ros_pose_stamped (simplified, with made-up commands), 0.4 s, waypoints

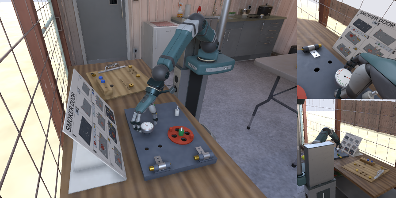R 514 -597 67, 30 7 -95, 23 -97 0, 67, tips 13 6 124, 24 87 126, 6 88 125. Base. Camera 1078 -796 581, -80 29 -53, 33 94 1
pose: {position: {x: 0.5137, y: -0.5966, z: 0.0667}, orientation: {x: -0.982, y: -0.113, z: -0.154, w: 0.016}}
gripper: {position: 0.0666}
thumb: {thumb_x: 0.0134, thumb_y: 0.0059, thumb_z: 0.1242}
index: {index_x: 0.0242, index_y: 0.0866, index_z: 0.1256}
middle: {middle_x: 0.0065, middle_y: 0.0883, middle_z: 0.1247}
base: {forward: 0.0000, left: 0.0000, turn_left: 0.000}

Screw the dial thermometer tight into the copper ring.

pose: {position: {x: 0.5138, y: -0.5967, z: 0.0672}, orientation: {x: -0.982, y: -0.112, z: -0.153, w: 0.016}}
gripper: {position: 0.0632}
thumb: {thumb_x: 0.0148, thumb_y: 0.0077, thumb_z: 0.1241}
index: {index_x: 0.0242, index_y: 0.0856, index_z: 0.1256}
middle: {middle_x: 0.0065, middle_y: 0.0862, middle_z: 0.1257}
